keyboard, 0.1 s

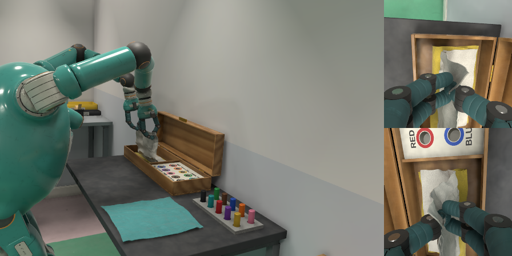R -161 352 1535, 19 98 11, -85 22 -47, 0, tips 0 -5 145, 12 2 145, -12 3 146. L -252 347 1689, 20 97 11, 86 -22 47, 0, tips 0 5 145, 12 -3 146, -12 -3 146. Base. Camera 508, 1 19 98, 100 -6 0

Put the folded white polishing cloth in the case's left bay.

R> a3 f3 s2 j1 L> a3 f4 s2 j1
